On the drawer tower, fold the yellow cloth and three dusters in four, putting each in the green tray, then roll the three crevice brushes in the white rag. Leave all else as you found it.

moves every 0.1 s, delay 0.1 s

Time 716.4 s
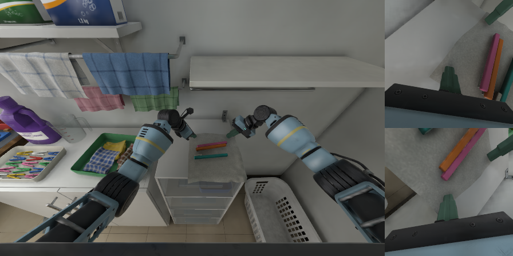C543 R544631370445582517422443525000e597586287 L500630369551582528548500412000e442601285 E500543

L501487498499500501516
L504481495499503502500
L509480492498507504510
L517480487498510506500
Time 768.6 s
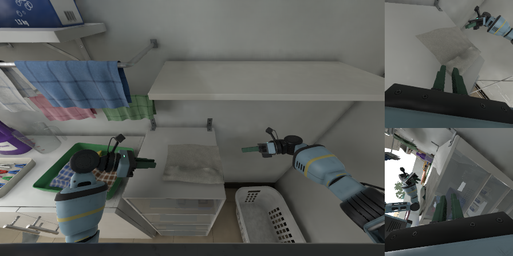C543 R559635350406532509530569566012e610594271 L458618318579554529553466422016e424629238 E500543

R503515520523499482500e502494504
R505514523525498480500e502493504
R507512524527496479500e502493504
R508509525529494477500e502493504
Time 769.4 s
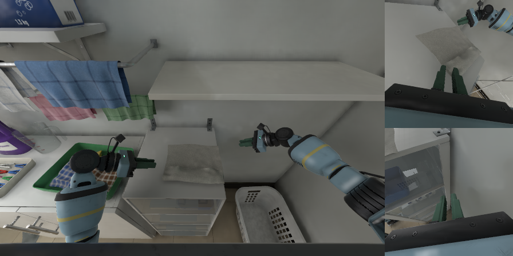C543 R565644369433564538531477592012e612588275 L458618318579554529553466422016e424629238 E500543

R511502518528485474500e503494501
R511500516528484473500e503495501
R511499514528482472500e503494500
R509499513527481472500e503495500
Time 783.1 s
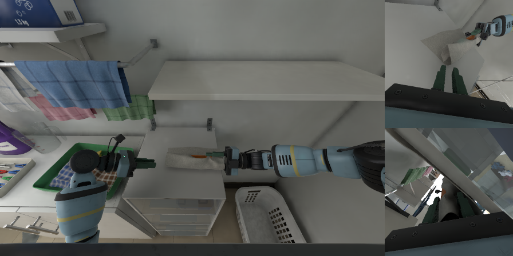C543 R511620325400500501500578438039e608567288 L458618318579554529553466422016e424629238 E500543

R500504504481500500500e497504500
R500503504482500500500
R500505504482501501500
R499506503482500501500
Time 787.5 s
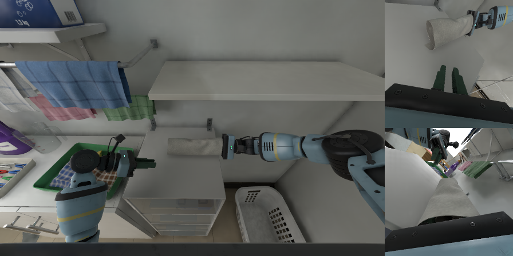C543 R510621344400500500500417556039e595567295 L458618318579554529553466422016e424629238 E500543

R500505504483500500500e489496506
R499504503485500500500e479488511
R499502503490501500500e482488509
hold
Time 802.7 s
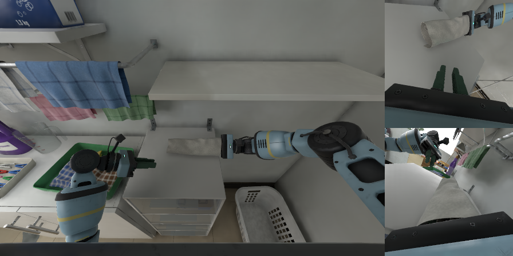C543 R510622345400500501501434575039e587564299 L459618318579554530552467421019e424629238 E500543

R501500497 L505493501508504505505
R500500497e505502498 L506492501509505505500
R500499497e505503499 L507492502510505505505
R500500497e504502499 L507492503510505506500
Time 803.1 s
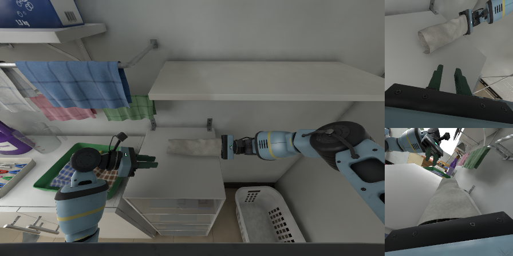C543 R510622344400500501501434575039e589564299 L460616319577556531549479416028e423629239 E500543

R500499497 L507493503510505506505
R500499498 L508494503510505506500
R500499498e504502498 L509495503510505505505
R500499498 L510496503510505505500
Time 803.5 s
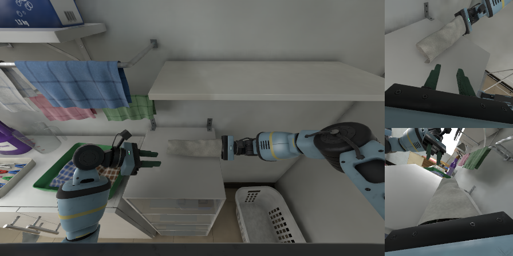C543 R510622343400500501501434575039e590563298 L464612320574558534544497410038e422628242 E500543

R500500497 L510497503510505505503
L510498504509505506500
R500499498 L510499504510505506500
L510500505510505506500
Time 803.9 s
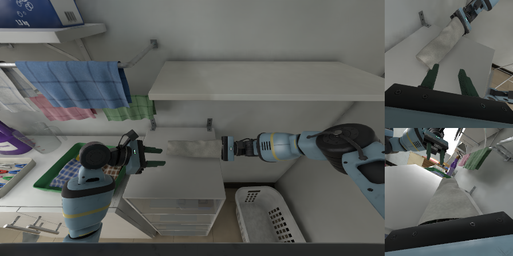C543 R510622342400500501501434575039e591564298 L468611322572559537536513408046e421628243 E500543

R500499499e504503498 L511501505510505505505
R500499499 L511500506510504505500
R501499498 L511500507510504506500
L512500507510505506500
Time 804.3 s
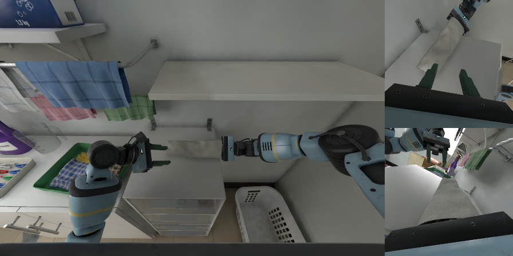C543 R510622342400500501501434575039e593564297 L473611324570559540528529409051e421627244 E500543

R500499499 L513501508510505505504
L514502508510505505500
R500499499 L515501508510505506500
R500499499 L516501509510505506500
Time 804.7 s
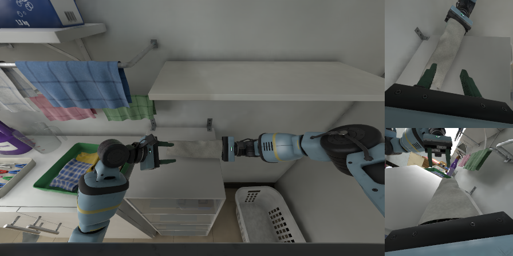C543 R510621341400500501501434575039e593564297 L478612327568559544518545412055e422627246 E500543

R500498499 L517501509510505506504
R500498499 L518502509510505506500
R500498499 L519501509509505505500
R500499499 L520503508508504504500
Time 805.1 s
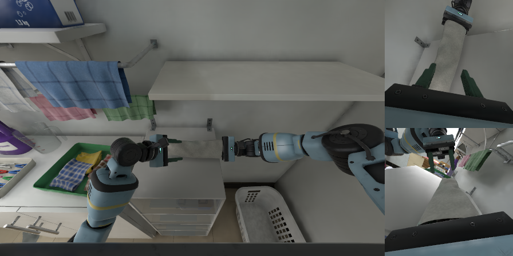C543 R510621341400500501501434575039e594563297 L485612331566559548506558419059e424626250 E500543

R500499499 L520503507506503503500
R500498499 L518504506503501502500
R500497499 L515504504
L509504502500500500500
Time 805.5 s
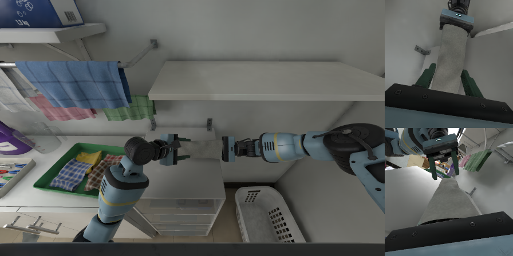C543 R510620340400500501501434575039e594563296 L494613335565558550500565424059e427625252 E500543

hold
hold
hold
hold
hold
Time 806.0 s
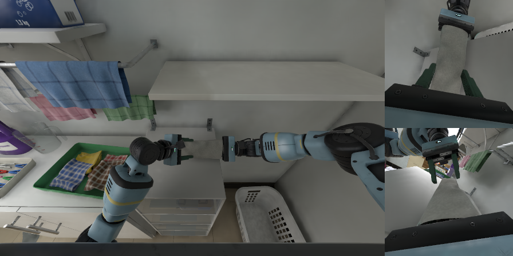C543 R510620340400500501501434575039e595562296 L496614335565558550500565424059e429625253 E500543

hold
hold
hold
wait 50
L500501503500500500507
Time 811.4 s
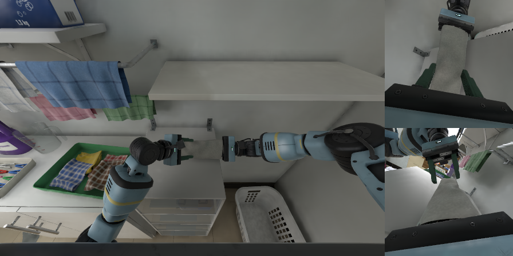C543 R510620340400500501501434575039e595562296 L496614335565558550500565424059e429625253 E500543

L500503506
L500504508
L500505508
L500506507
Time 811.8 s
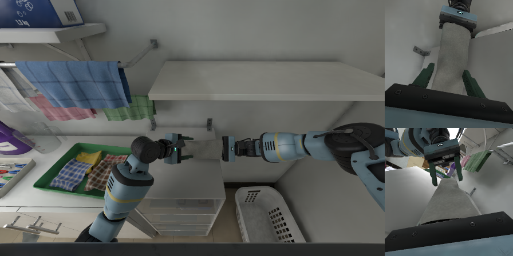C543 R510620340400500501501434575039e595562296 L496616338565558549500565424066e429625254 E500543

L500506506
L500506506
L500506505
L500505504
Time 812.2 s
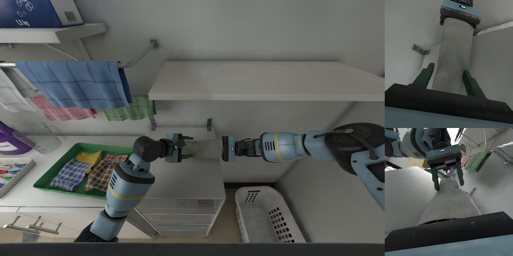C543 R510620340400500501501434575039e595562296 L496618341565558549500565424066e429625254 E500543

L500505503500500500490
L500503501
L500502498500500500490
hold
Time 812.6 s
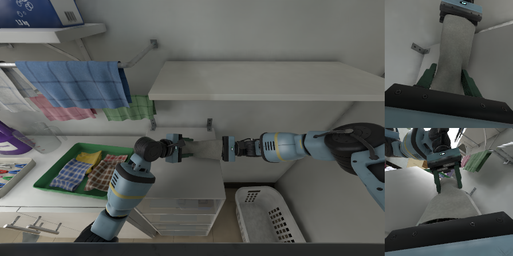C543 R510620340400500501501434575039e595562296 L496620341565558549500565424049e429625254 E500543

L500502498
L500501499500500500492
hold
R501499501500500501500 L500500500500500500492
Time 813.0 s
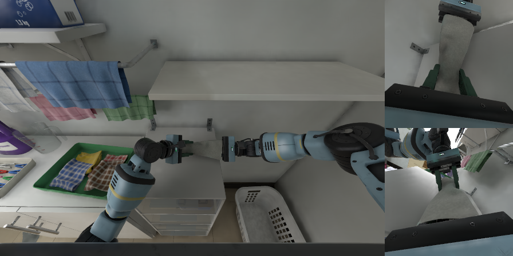C543 R510620340400501500500434576039e595562296 L496621341565558549500565424041e429625253 E500543

hold
hold
hold
hold
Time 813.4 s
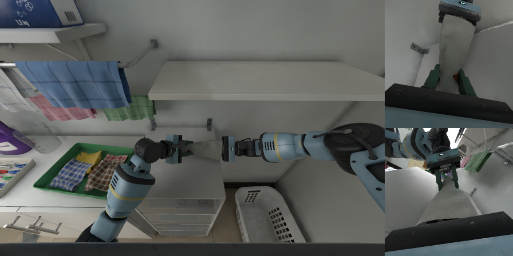C543 R510620340400500500500435576039e594563296 L496621341565557550500566425039e429625253 E500543

hold
hold
hold
hold
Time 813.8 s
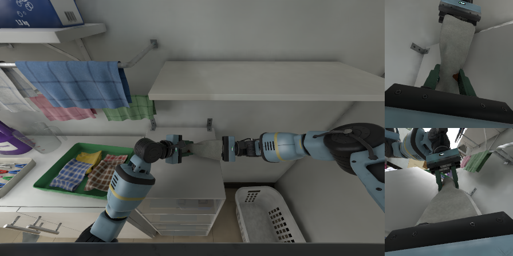C543 R510620340400500500500435576039e594563296 L496621341565557550500566425039e429625253 E500543

hold
hold
hold
R500500501500501500510
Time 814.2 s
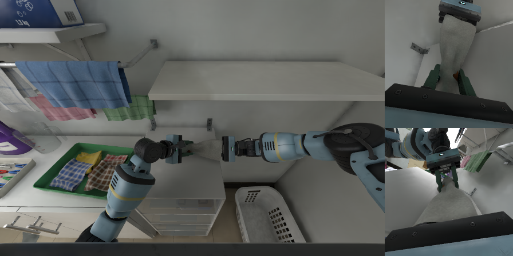C543 R510620340400500500500435576039e595563296 L496621341565557550500566425039e429625253 E500543

R500500501500501500506
hold
R500500500
hold
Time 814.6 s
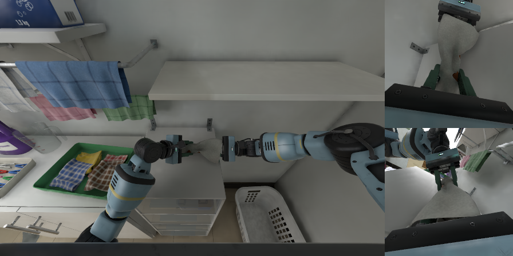C543 R510620340400500501501435576045e595563296 L496621341565558549500565424039e429625253 E500543

R503500500
R506500500
R510500500
R513500499
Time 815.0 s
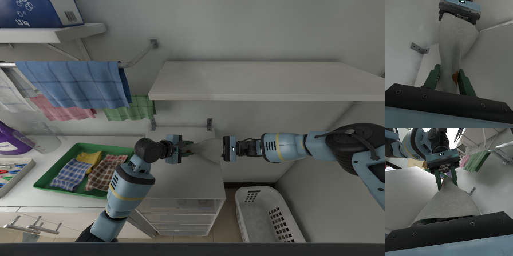C543 R512620340400500501501435576045e595562296 L496621341565558550500565424040e429625253 E500543

R516500499 L500500499500500500504
R517500499
R518500500 L500500500500500500510
R518500500
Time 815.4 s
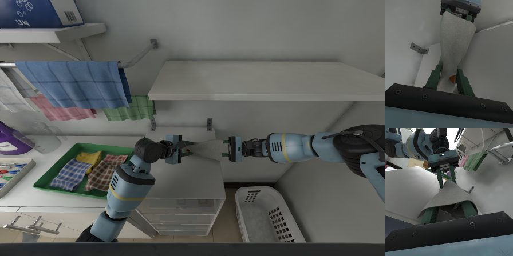C543 R519620340400500501501435576045e599562295 L496621341565558550500565424042e429625253 E500543

R512500500501500500500 L500500500500500500491
hold
R499499500500500500500 L500500500
hold
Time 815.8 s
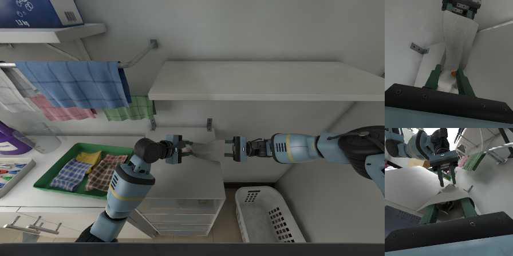C543 R523620340400500501501434575045e601562293 L496621341565558550500565424036e429625253 E500543

hold
hold
hold
hold
L500496497500500500510
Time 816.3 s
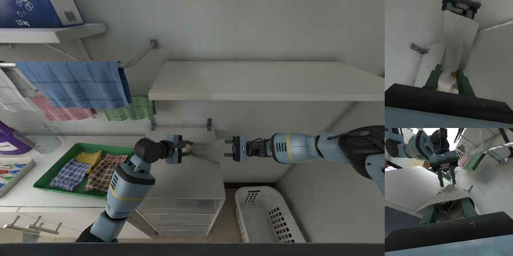C543 R523620340400500501501434575045e601562293 L496621341565558550500565424036e429625253 E500543

L499492493500500500512
L495488490
L491485489499500500500
L489488493496500500500
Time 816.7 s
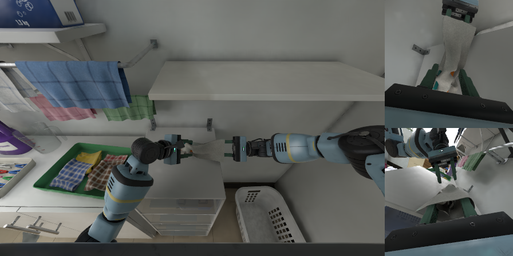C543 R523620340400500501501434575045e601562293 L495617338565558550500565424048e429625253 E500543

L488493497492499500500
L488497500489498501500
L488498500488498501497
L488498501487498500500
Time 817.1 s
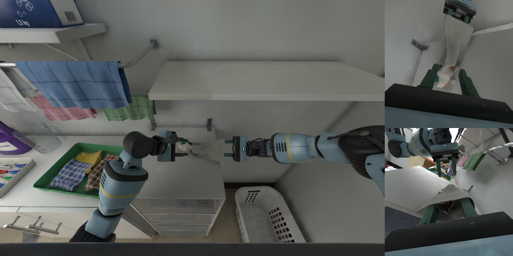C543 R523620340400500501501434575045e601562293 L490614336564564543501555417047e427624256 E500543

L489498501487498500500
L489499501487498500500
L489499501488498501500
L489499503488498501500
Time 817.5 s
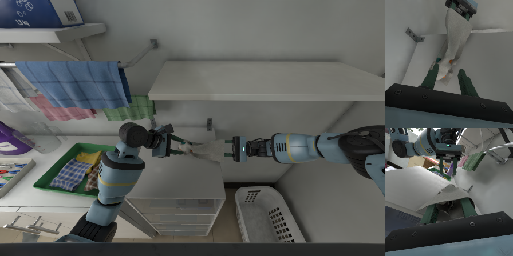C543 R523620340400500501501434575045e601562293 L485613336563571532504539408045e427621261 E500543

L489499503487498500497
L489499503487498500500
L488499504487498501500e491488515
L489500505488498501500e484486516
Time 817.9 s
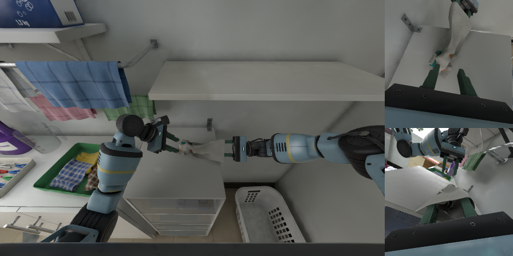C543 R523620340400500501501434575045e601562293 L480613338562576520507521402042e427617267 E500543

L490500505489498500500e483486514
L492500504491499500500e487489511
L494499504494499500500e491491508
Le495495504
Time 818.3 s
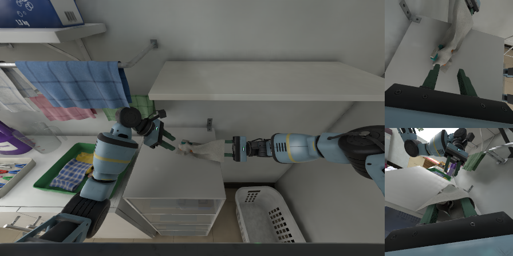C543 R523620340400500501501434575045e601562293 L476613340561579510509506401042e421611273 E500543

hold
hold
hold
hold
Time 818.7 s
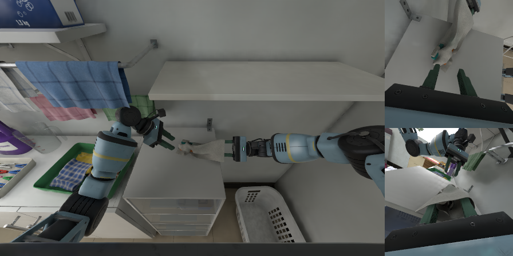C543 R523620340400500501501434575045e601562293 L476613340561579509509504401042e419610274 E500543

hold
hold
hold
hold
hold
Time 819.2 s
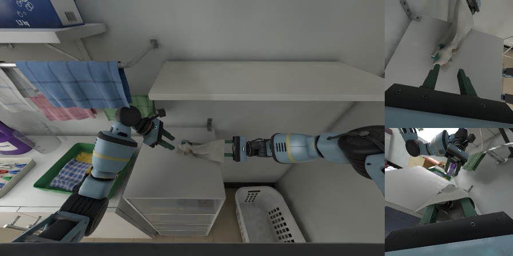C543 R523620340400500501501434575045e601562293 L476613340561579509509505401042e419610274 E500543

hold
hold
hold
hold
hold
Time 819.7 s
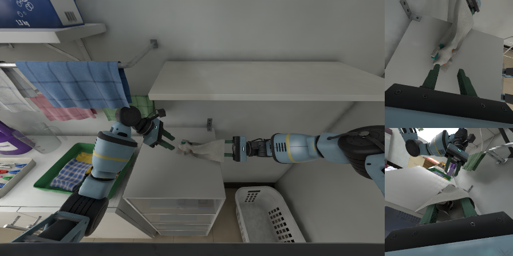C543 R523620340400500501501434575045e601562293 L476613340561579509509505401042e419610274 E500543

hold
hold
hold
hold
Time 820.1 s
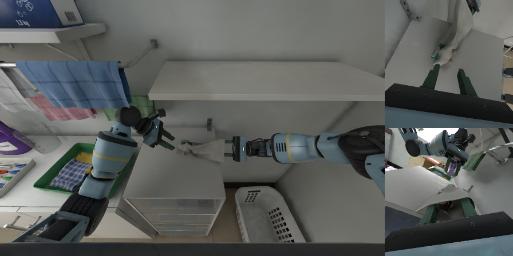C543 R523620340400500501501434575045e601562293 L476613340561579509509505401042e419610274 E500543

hold
hold
hold
hold
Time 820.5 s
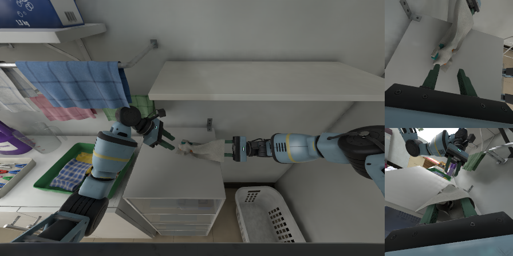C543 R523620340400500501501434575045e601562293 L476613340561579509509505401042e419610274 E500543

hold
hold
hold
L500500503502501500497
L500500506504502500500
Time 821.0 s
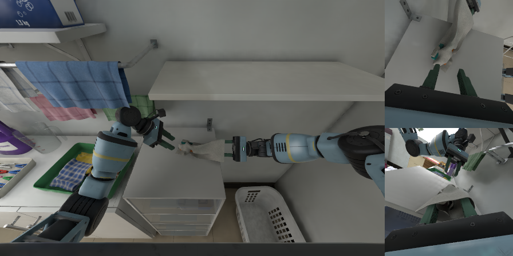C543 R523620340400500501501434575045e601562293 L476613340561579509509505401042e419610274 E500543

L500501508506504499497
L502501509508505498495
L503502510510505498500
L503503511511505499500
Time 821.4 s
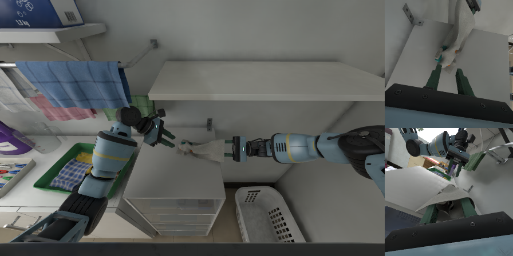C543 R523620340400500501501434575045e601562293 L476613343563577513504513401034e419610274 E500543

L504504511511506499500
L505504510511506498495
L506504508511505498500
L506505507511505498497
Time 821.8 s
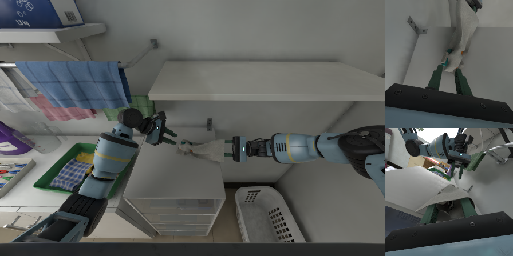C543 R523620340400500501501434575045e601562293 L478615348565573519496529404029e419610273 E500543

L506505507511506499500
L507507507510505499500
L508508506506503499500
L509511504
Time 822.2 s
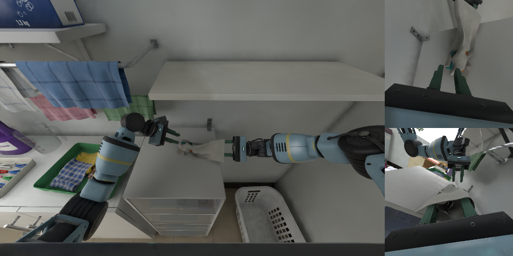C543 R523620340400500501501434575045e601562293 L480617351569568525489544411026e419612272 E500543

L508510503
L507508502500500500497
L504504501500500500497
hold
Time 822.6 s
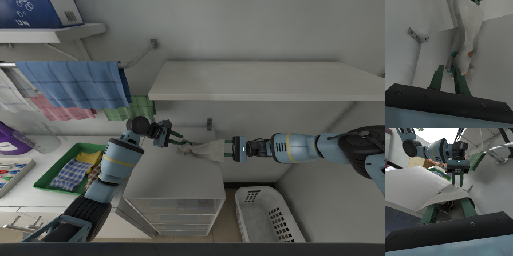C543 R523620340400500501501434575045e601562293 L484621352569568525488545412023e422613272 E500543

hold
hold
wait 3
L501502501
L503505502500499500500
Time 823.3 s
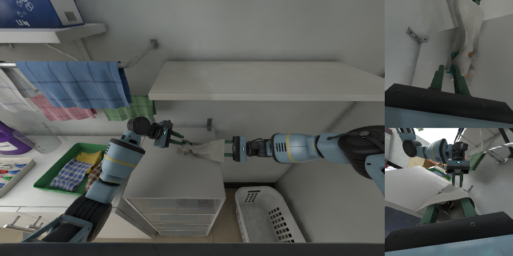C543 R523620340400500501501434575045e601562293 L484621352569568525488545412023e422613272 E500543

L505505503
L504504502
L503503501
hold
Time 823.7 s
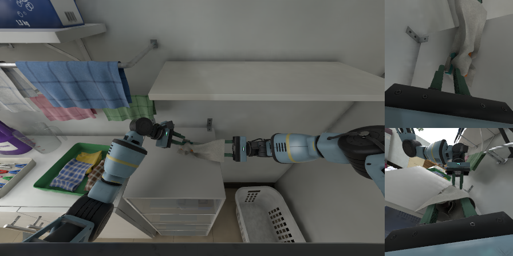C543 R523620340400500501501434575045e601562293 L486623353569568526489545411023e423613272 E500543

hold
L500500500500500500491
hold
hold
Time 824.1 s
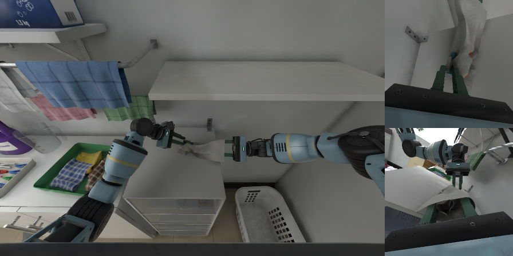C543 R523620340400500501501434575045e601562293 L486624353569568526489545411014e423613272 E500543

hold
L500500500500500500493
hold
hold
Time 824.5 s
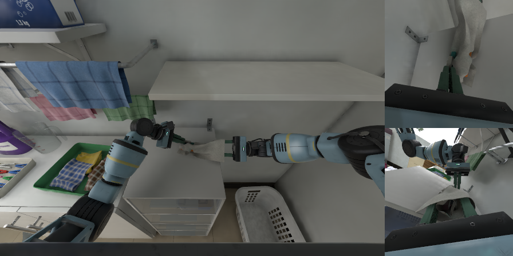C543 R523620340400500501501434575045e601562293 L486624353569568526489545411004e423613272 E500543

hold
hold
hold
hold
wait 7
